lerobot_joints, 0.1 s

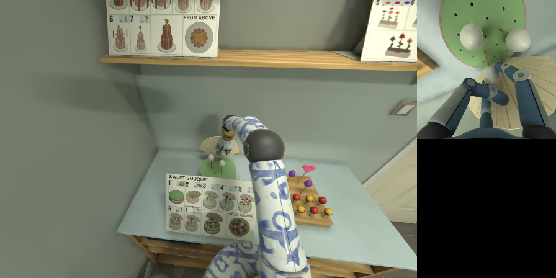R joints -13 45 1 74 0 50 -22, 658 148 998, 19 7 -98, 79 58 20, 37, tips 0 28 102, 23 12 151, -22 11 151. Torso joints 593. Base. Camera 25 162 1628, 76 10 -64, 12 -99 0
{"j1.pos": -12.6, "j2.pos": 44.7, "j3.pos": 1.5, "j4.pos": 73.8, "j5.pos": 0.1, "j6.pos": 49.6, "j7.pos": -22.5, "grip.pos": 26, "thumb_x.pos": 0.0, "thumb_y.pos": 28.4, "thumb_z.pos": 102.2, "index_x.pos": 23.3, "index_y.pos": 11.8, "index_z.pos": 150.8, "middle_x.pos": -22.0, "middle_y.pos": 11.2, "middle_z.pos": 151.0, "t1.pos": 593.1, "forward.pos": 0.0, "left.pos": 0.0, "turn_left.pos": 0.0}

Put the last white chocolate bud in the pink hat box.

{"j1.pos": -12.6, "j2.pos": 45.1, "j3.pos": 1.5, "j4.pos": 74.1, "j5.pos": 0.1, "j6.pos": 48.9, "j7.pos": -22.5, "grip.pos": 16, "thumb_x.pos": 0.0, "thumb_y.pos": 28.3, "thumb_z.pos": 102.3, "index_x.pos": 18.1, "index_y.pos": 10.8, "index_z.pos": 149.5, "middle_x.pos": -16.2, "middle_y.pos": 10.3, "middle_z.pos": 149.5, "t1.pos": 593.2, "forward.pos": 0.0, "left.pos": 0.0, "turn_left.pos": 0.0}
